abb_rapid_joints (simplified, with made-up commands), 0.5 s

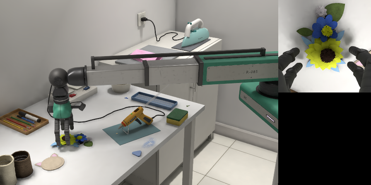R joints 9 183 198 0 -90 -86, 900 -128 776, 0 0 -100, 21 98 0, 101, tips 18 -59 147, 18 58 147, -18 58 147, -18 -58 147. Torso joints 692. Camera 931 1190 1555, -22 -88 -42, -97 26 -2
MoveAbsJ [8.5,182.5,197.7,0.0,-90.1,-86.3], v10, fine, tool0;
g_MoveTo 100.8;
Set_thumb [18.4,-58.9,146.7];
Set_index [18.4,57.9,147.0];
Set_middle [-18.4,58.1,147.0];
Set_ring [-18.4,-58.3,146.9];
Set_torso [692.1];

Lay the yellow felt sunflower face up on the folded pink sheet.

g_MoveTo 100.9;
Set_thumb [18.4,-59.0,146.7];
Set_index [18.4,58.2,146.9];
Set_middle [-18.4,58.4,147.0];
Set_ring [-18.4,-58.6,146.8];
Set_torso [687.0];
